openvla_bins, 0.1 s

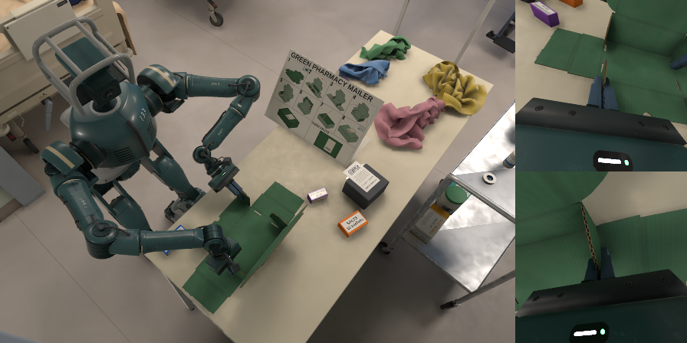R -86 326 1247, 21 64 73, -62 67 -41, 3. L -56 89 1361, 69 71 14, -61 67 -42, 3. Base. Camera 1248, 0 -53 -85

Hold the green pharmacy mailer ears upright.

128 128 128 128 128 128 11 128 128 128 128 128 128 0 128 128 128
